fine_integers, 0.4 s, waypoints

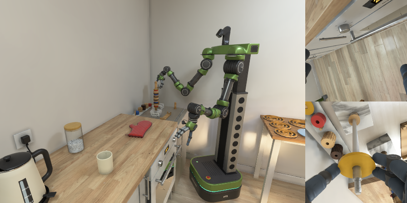R 559 -479 1133, 28 22 -94, -62 79 0, 45, tips 0 -31 145, 12 32 147, -12 31 147. L 583 463 935, 61 29 -74, -66 -32 -68, 126, tips 0 75 145, 12 -74 147, -12 -74 147. Base. Camera 967 1431 1513, -17 -95 -28, -98 18 -1
55942,-47856,113282,-9141,26422,1720,4479,0,-3072,14508,1151,3158,14651,-1152,3075,14668,58265,46346,93518,-20887,13089,-5123,12610,0,7517,14543,1151,-7408,14653,-1152,-7409,14653,0,0,0

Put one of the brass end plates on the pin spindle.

55906,-47828,102855,-9139,26424,1717,2991,0,-2110,14321,1151,2323,14518,-1152,2344,14541,58269,46356,93560,-20892,13087,-5132,12610,0,7520,14542,1151,-7410,14652,-1152,-7410,14652,7,-6,2
